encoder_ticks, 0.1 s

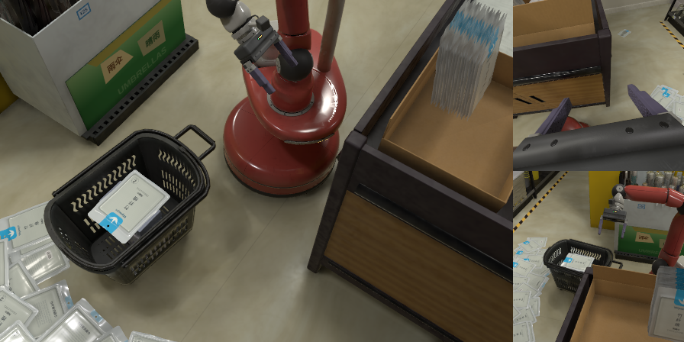R joints -2 -22 -41 104 37 85 92, 340 -123 879, 56 54 -62, 73 -67 7, 102. Torso joints 165. Camera 1154 -358 1817, -51 11 -86, 19 98 2
2029,1802,1587,3229,2468,3020,3098,102,165

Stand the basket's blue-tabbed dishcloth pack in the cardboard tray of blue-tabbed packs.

2039,1836,1524,3253,2435,2989,3000,102,165
